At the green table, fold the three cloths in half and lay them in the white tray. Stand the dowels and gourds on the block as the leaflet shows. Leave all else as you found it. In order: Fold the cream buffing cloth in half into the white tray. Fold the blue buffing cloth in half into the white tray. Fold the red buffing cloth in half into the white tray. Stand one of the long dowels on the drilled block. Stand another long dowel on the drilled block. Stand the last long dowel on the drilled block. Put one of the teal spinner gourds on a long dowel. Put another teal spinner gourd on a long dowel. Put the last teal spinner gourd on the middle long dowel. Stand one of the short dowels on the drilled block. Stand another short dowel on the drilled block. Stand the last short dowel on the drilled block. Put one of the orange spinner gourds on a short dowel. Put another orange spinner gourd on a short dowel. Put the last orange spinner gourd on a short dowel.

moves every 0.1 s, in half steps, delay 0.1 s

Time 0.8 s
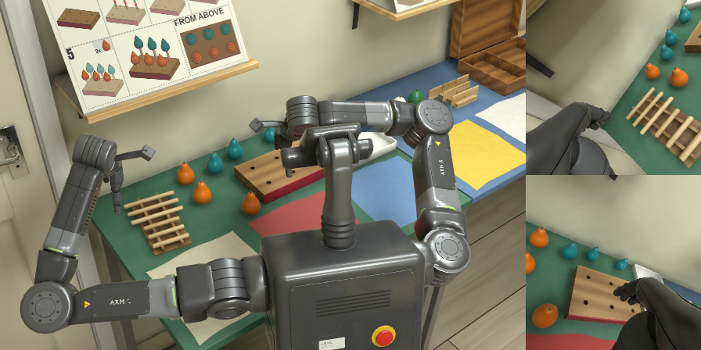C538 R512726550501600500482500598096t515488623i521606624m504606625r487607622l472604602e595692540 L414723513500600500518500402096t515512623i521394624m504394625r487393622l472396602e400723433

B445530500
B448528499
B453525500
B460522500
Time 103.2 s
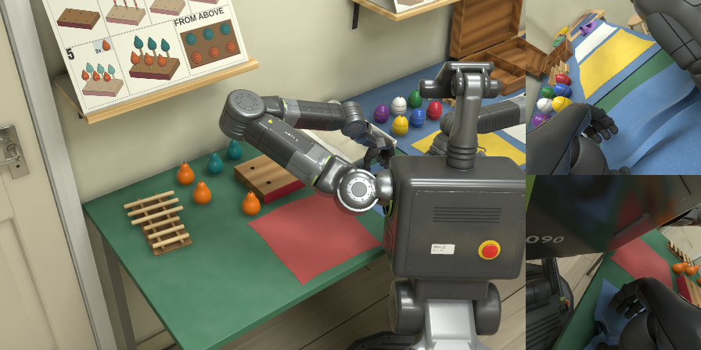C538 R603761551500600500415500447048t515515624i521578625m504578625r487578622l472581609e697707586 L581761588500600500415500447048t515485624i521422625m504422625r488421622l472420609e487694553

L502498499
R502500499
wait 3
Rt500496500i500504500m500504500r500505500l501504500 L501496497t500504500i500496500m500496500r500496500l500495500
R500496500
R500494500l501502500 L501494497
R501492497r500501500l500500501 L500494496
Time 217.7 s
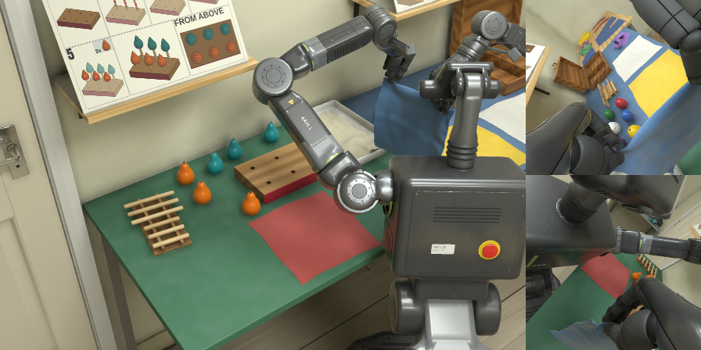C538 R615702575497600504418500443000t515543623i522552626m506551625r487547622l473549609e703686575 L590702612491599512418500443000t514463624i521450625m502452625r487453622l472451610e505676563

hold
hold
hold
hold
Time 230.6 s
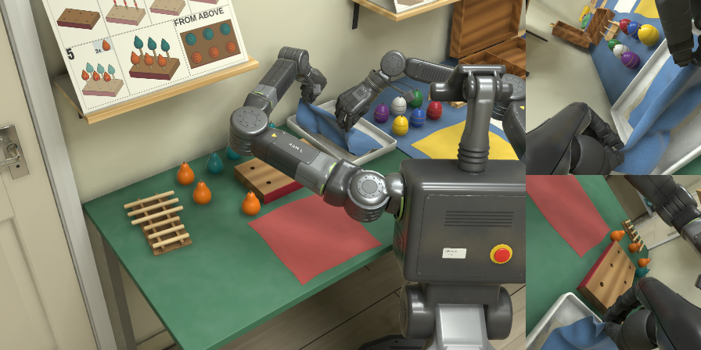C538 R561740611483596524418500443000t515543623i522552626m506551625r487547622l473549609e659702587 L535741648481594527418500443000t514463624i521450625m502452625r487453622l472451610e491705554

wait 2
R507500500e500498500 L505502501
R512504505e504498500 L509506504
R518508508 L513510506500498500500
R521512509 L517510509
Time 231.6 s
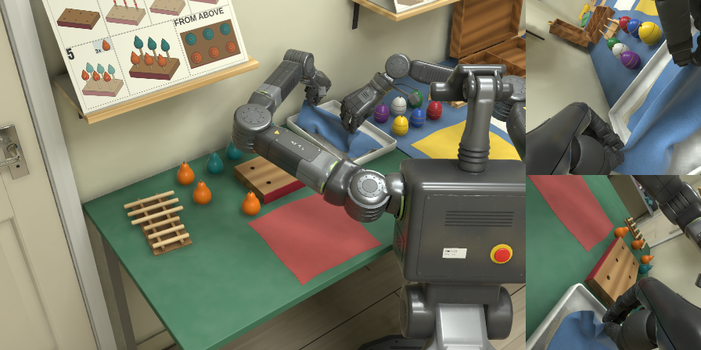C538 R566744614483596524418500443000t515543623i522552626m506551625r487547622l473549609e663704588 L539745651481595527418500443000t514463624i521450625m502452625r487453622l472451610e493705557

R522512510 L519510510
R523512512 L519510510
R522512510 L519512510
R522512510 L519514512
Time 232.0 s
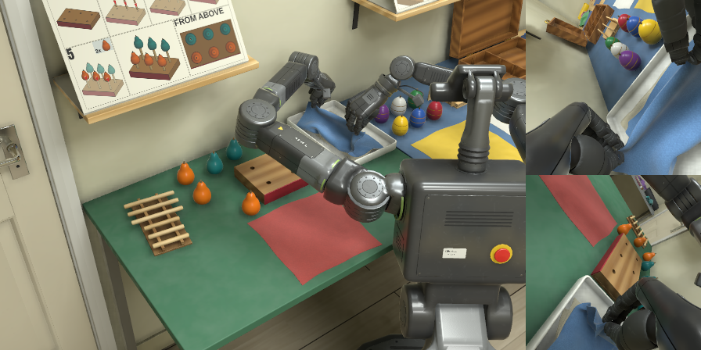C538 R570747617483596524418500443000t515543623i522552626m506551625r487547622l473549609e666706589 L543748654481595527418500443000t514463624i521450625m502452625r487453622l472451610e496704560

R522512510 L518514511
R523514512 L518514511
R522512510 L518514511
R523512512 L518512511
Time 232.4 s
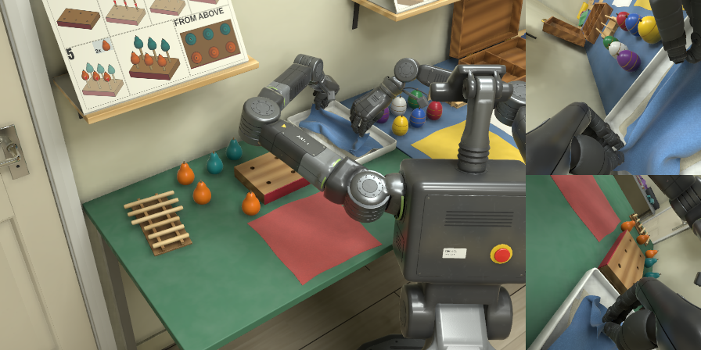C538 R574751620483596524418500443000t515543623i522552626m506551625r487547622l473549609e669709590 L546751656481595527418500443000t514463624i521450625m502452625r487453622l472451610e498704563

R522512510 L518512511
R522514510e510506501 L515514510
R518516508 L513518506e513498515
R515518505 L509520504e511496512
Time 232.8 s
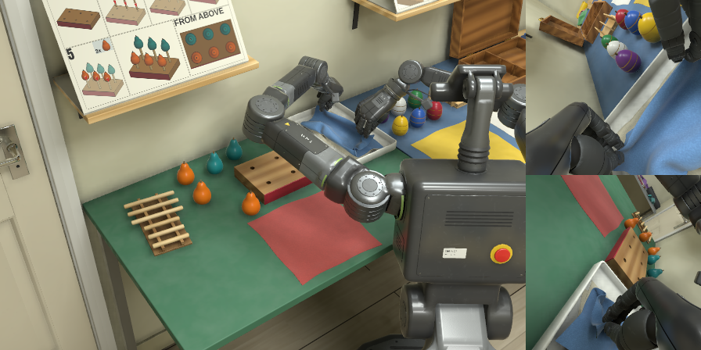C538 R578754623483596524418500443000t515543623i522552626m506551625r487547622l473549609e672711590 L550755659481595527418500443000t514463624i521450625m502452625r487453622l472451610e500704566

R507522500 L503520501e507500508
R503522498 L499520498
R499520494 L498518497
R499514494 L497514495
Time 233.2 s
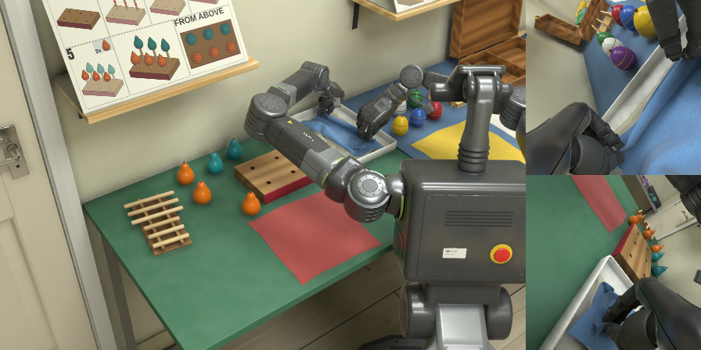C538 R580759624483596524418500443000t515543623i522552626m506551625r487547622l473549609e673713590 L551759659481595527418500443000t514463624i521450625m502452625r487453622l472451610e501704567

R500506496
R501500497 L499500498
hold
hold
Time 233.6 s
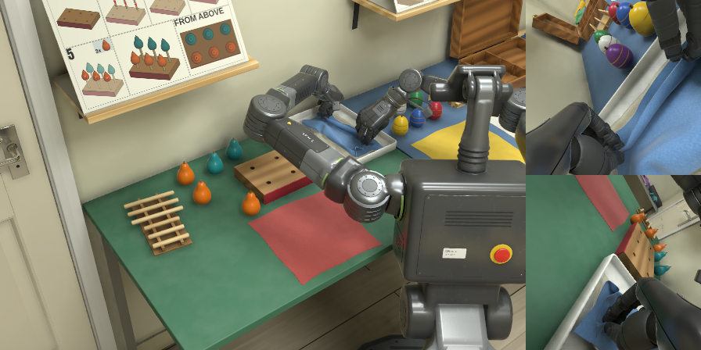C538 R579761624483596524418500443000t515543623i522552626m506551625r487547622l473549609e673715591 L551761659481595527418500443000t514463624i521450625m502452625r487453622l472451610e501705567

hold
R506498494 L503498498
R512498493503500501500 L508498498
R517498493 L511498498
R517498493 L511498498
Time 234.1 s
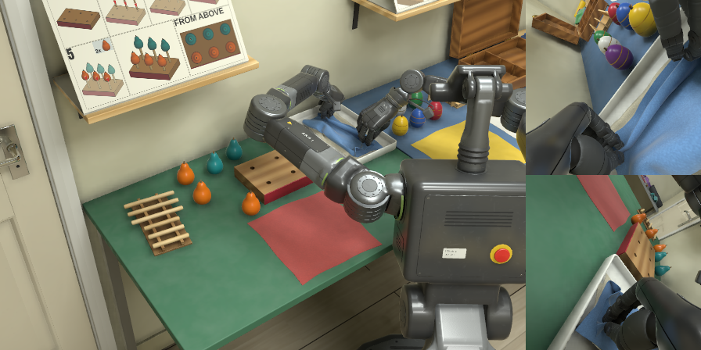C538 R580761623483595525418500443000t515543623i522552626m506551625r487547622l473549609e674715590 L552761659481595527418500443000t514463624i521450625m502452625r487453622l472451610e501704567

R517498493 L510500497498502501500
R514498492 L508500498
R510498494 L506498499
hold
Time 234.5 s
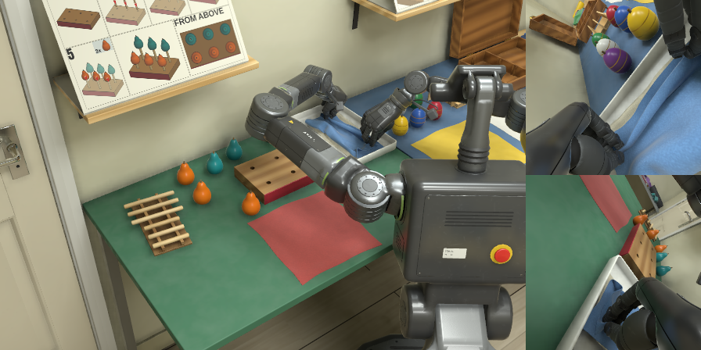C538 R583762622483595525418500443000t515543623i522552626m506551625r487547622l473549609e677715590 L554762659482595526418499443000t514463624i521450626m502452625r487453622l472451610e502704568

hold
L497498499
hold
R502496496t504529484i497481490m499492495r500502500l499502500 Lt505464482i497520490m503509495r500498500l500499500
Rt502513494i498494496m499501498r500508500l498508501 L497496499t503481492i499506496m502499498r500492500l499495500
R502494496t500492501i499511501m499511500r499519502l499515501 L497494499503500501500t501502499i500490500m500488501r499485500l499484501
Rt500484502i499513500m500513500r499520501l500518500 Lt500510500i499484500m500483501r500481501l500482500
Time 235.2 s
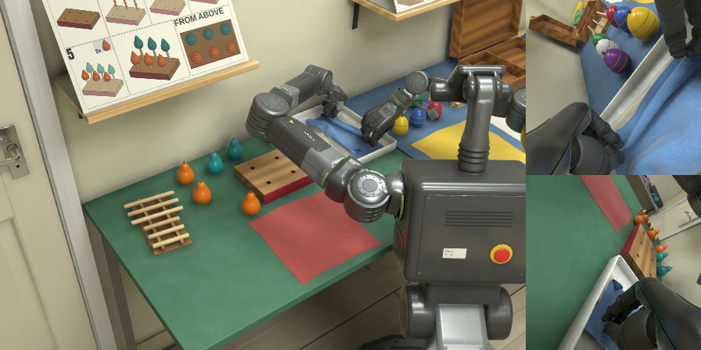C538 R583762622483595525418500443000t515543622i522553626m504553625r487549622l472551609e678715590 L554762659482595526418499443000t515463624i522450626m504450625r487451622l472450610e502704568

R501492497500500500500t501481502i499513499m500512500r501513500 L501494497t500513501i499484500m501485500r500488500l501487500
Rt500488502i500507499m500507501r501504498l501506499 L502494496i499490500m501491500r501494500l501494499
R501492497498500501500t500496500m500502500l500502500 Lt500504501i500497500m500498500l501498499
Ri500499500l500501500 L502494496i500501500r500499500
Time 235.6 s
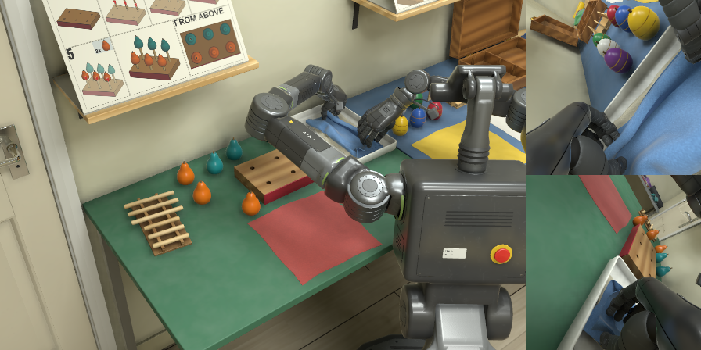C538 R583761622483595525418500443025t515527624i521567625m504567625r487567622l472568609e678715590 L553761659481595527418500443025t515473624i521433625m504433625r487434622l472432610e502704568

R502494499i500499500m500499500 L502494496t500499500m500501500l500499500
L501494497
hold
hold
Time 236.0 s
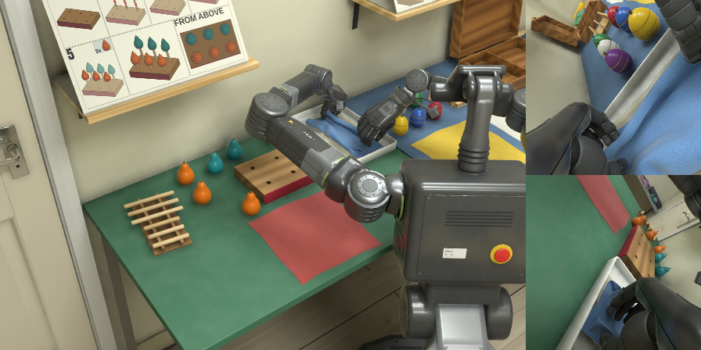C538 R583760622483596524418500443024t515527624i521566625m504567625r487567622l472569609e678715590 L553761659481595527418500443024t515473625i521434625m504434626r487433622l472431609e502704567

hold
hold
L503496498
R502496496 L503494498
hold
hold
R503498498
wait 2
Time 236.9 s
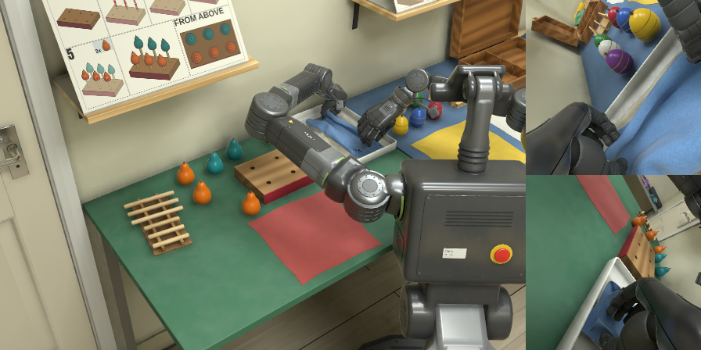C538 R583760622483596524418500443024t515527624i521566625m504566625r487567622l472569609e678714590 L553760659481595527418500443024t515473625i521434625m504434626r487433622l472431609e502704567

R506496503 L509496499
R511492507 L516492504
R516484512 L520484507
R517476509e499486498 L518476508
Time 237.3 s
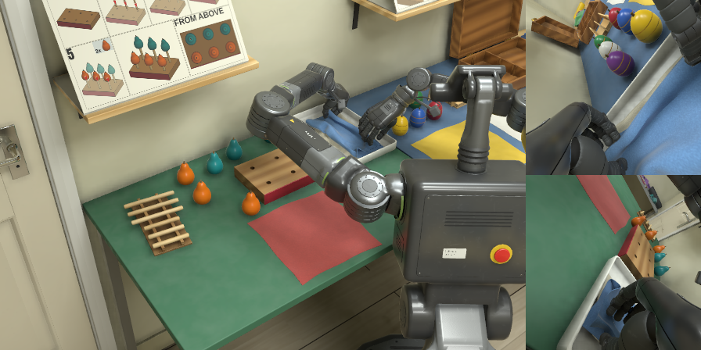C538 R585760623483596524418500443024t515527624i521566625m504567625r487567622l472569609e678715590 L555760660481595527418500443024t515473625i521434625m504434626r487433622l472431609e503703568

R513470506 L515468505
R509466504 L511464503
R505466501499500498500 L507466500
R503464498 L504464500
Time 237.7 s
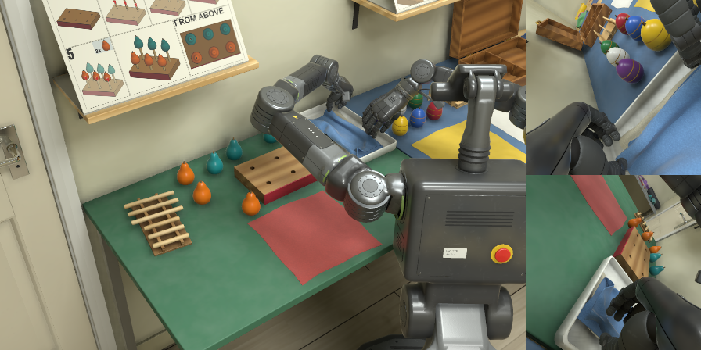C538 R587754625483596524418500443024t515527624i521566625m504566625r487567622l472569609e679712590 L558754661481595527418500443024t515473625i521434625m504434626r487433622l472431609e506701570

R500464493 L500464496
R500464488 L498462492
R499466487 L496464489
R497466488 L496466489
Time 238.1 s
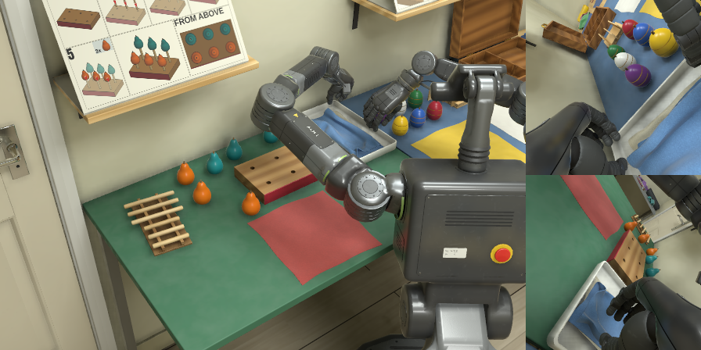C538 R587747624484596524418500443024t515527624i521566625m504566625r487567622l472569609e678708589 L557747660481595527418500443024t515473625i521434625m504434626r487433622l472431609e506698569

R497474488 L496474489
R498482489e498486497 L497482490
L499490494
hold
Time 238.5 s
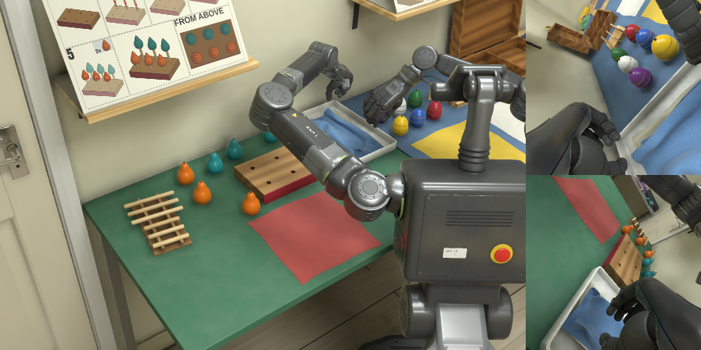C538 R586743622484596524418500443024t515527624i521566625m504566625r487567622l472569609e678705589 L556743659481595527418500443024t515473625i521434625m504434626r487433622l472431609e505696567

hold
hold
B493503500
B481508500
B468513500
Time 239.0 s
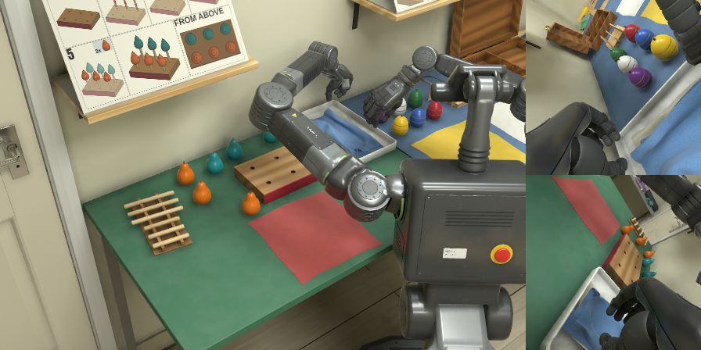C538 R586743621483596523418500443024t515527624i521566625m504566625r487567622l472569609e678704587 L556743658481595526418499443024t515473625i521434625m504434626r487433622l472431609e504696566

R497490488 B458517500
B450520499
L501498497 B446522499
B444522500
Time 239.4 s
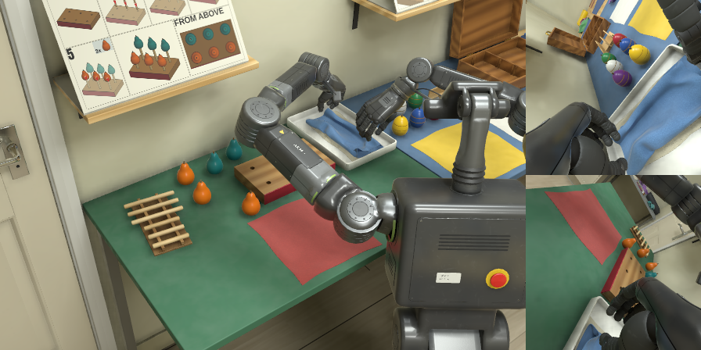C538 R577742601484596524418500443024t515527624i521566625m504566625r487567622l472569609e671704570 L547742637481594527418500443024t515473625i521434625m504434626r487433622l472431609e496696548

B448521500
B453519500
B463515499
B473511500
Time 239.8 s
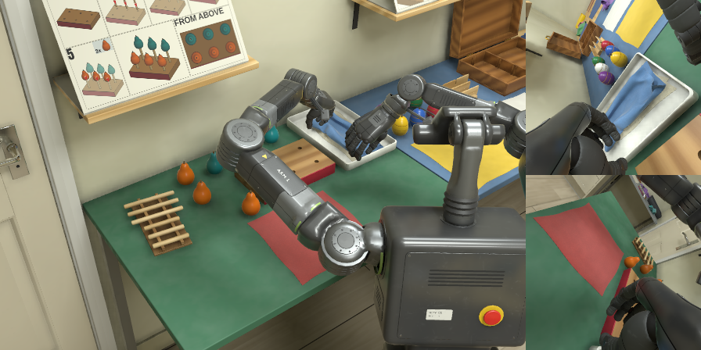C538 R567742579484596524418500443024t515527624i521566625m504566625r487567622l472569609e660704547 L537742615482594527418500443024t515473625i521434625m504434626r487433622l472431609e487696526

B486506500
hold
hold
hold
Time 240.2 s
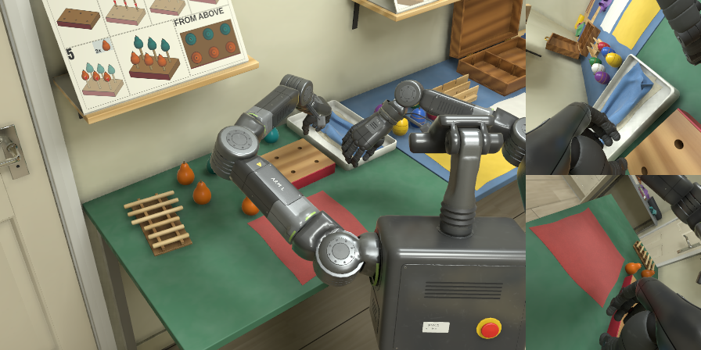C538 R565743574484596524418500443024t515527624i521566625m504566625r487567622l472569609e657705540 L536743611481595527417500443024t515473625i521434625m504434626r487433622l472431609e484696519

hold
hold
hold
hold
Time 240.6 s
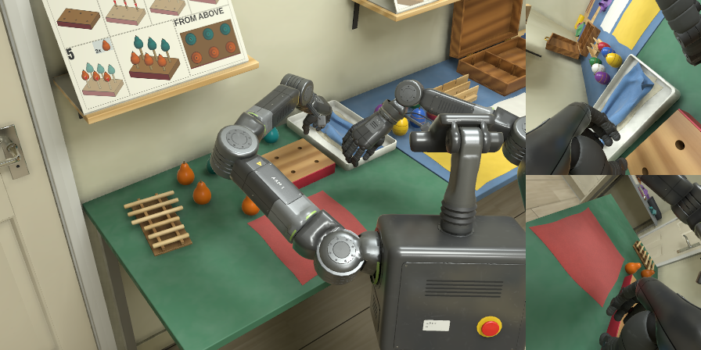C538 R565742574484596524418500443024t515527624i521566625m504566625r487567622l472569609e657704540 L535742611482594527417500444024t515473625i521434625m504434626r487433622l472431609e484696519

hold
hold
hold
R499498482499500498500t500496500i500504500m500504500r500504500l500504500 L502496483497500499500t500503500i500497500m500497500r500497500l500497500
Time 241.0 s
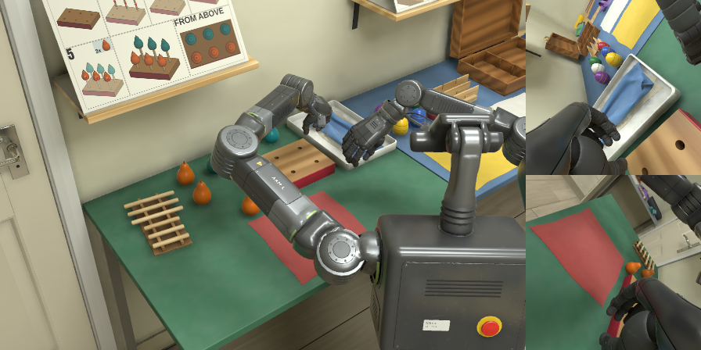C538 R565742574484596524418500443024t515527624i521566625m504566625r487567622l472569609e657704540 L536742611481595527417500444024t515473625i521434625m504434626r487433622l472431609e484696519

R496498465495500496500t500490500i500510500m500510500r500510500l500510500 L502498467495500496500t500508500i500492500m500492500r500492500l500492500
R494498446493500495500t500489500i500511500m500511500r500511500l500511500 L502498448492500493500t500511500i500488500m500488500r500489500l500489500
R493498435490500494500i500508500m500508500 L504498435488500491500m500491500r500491500
R494500430489500493500e502486496 L504498431486500492500
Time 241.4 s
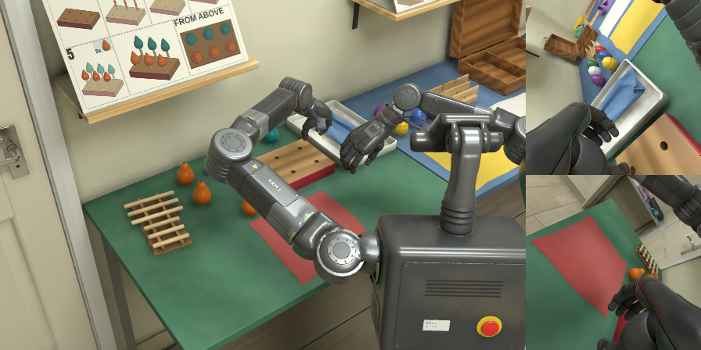C538 R564743566487597520418500443043t515518624i521576625m504576625r487577622l473579610e658704540 L536743603485596523417500444042t515481625i521425625m504424626r487424622l472422610e481696516

R495500427489500493500e500482496 L506502430486500492500
R498502428489500493500e502488496 L507504432486500492500
R500504428490500494500e503494498 L508504433488500491500t500501500
R503512429488500495500e506498499 L509512432488500491500
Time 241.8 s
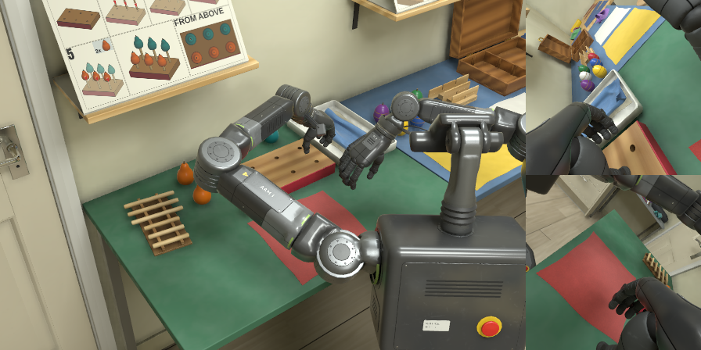C538 R563743551492599513418500443048t515516624i521578625m504578625r487579622l473581609e659700539 L537743589491599514417500444047t515484625i521421625m504422626r487421622l472420609e475697509

R504516431488500495500 L510516434489500493500
R504524435491500496500 L510522437490500494500
R507530436491498496500 L511528438492500493500
R508532438489500497500e504510502 L510532441492500493500
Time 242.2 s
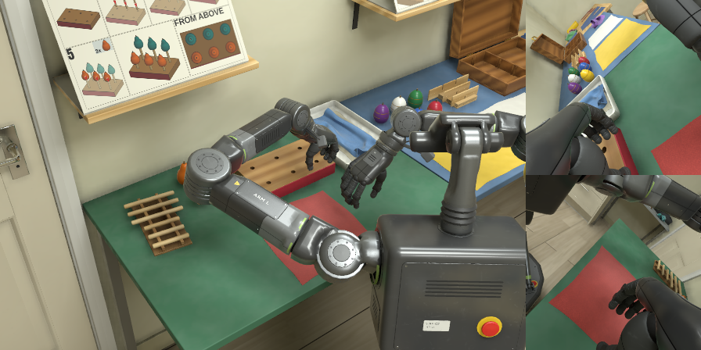C538 R564748537495600506418499443048t515516624i521578625m504578625r487579622l473581609e661700539 L539748575496600507418500443048t515485625i521421625m504422626r487421622l472420609e470700502

R509534439491500496500e505508501 L512534445492500493500
R508528454494500497500e503504501 L510528457493500495500
R507520468495500499500 L507520468
R504510484 L504510484497500499500
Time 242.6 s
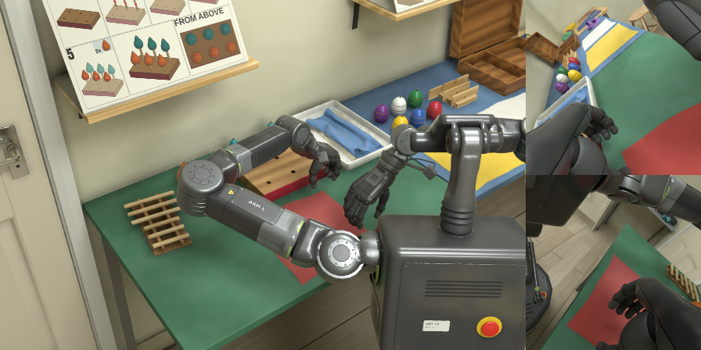C538 R565754526498600500418498443048t515516624i521578625m504578625r487579622l473581609e662701539 L541754565500600502418501443048t515485625i521421625m504422626r487421622l472420609e466704497

hold
hold
hold
R502502496 L501502495
R505508493 L505508493
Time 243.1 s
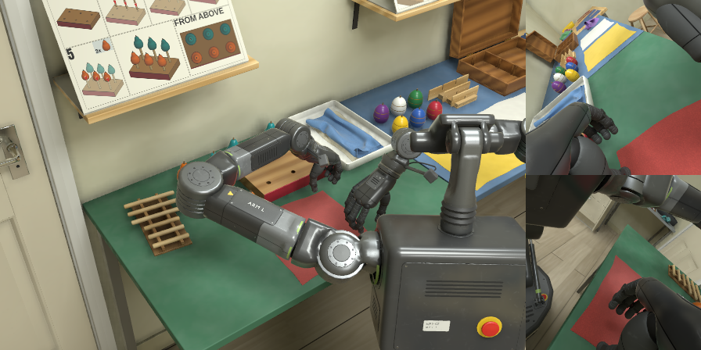C538 R566756525498600499418497443048t515516624i521578625m504578625r487579622l473581609e662702539 L541755564500600501418501443048t515485625i521421625m504422626r487421622l472420609e465704497

R506516490 L506516490
R505520488 L507520489
R503522489 L506522490
R503524494500498500500 L505522493
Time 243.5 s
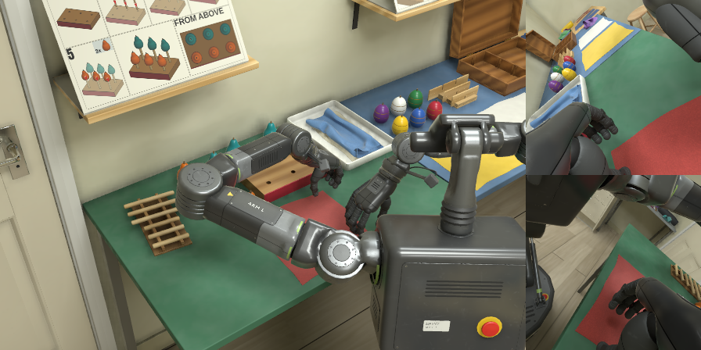C538 R566759524498600499418497443048t515516624i521578625m504578625r487579622l473581609e663703539 L542759563500600501418501443048t515485625i521421625m504422626r487421622l472420609e465705496

R504524495 L501524495
R502524496 L502524496499500498500
R502518496 L502518496
R501512497 L502512499
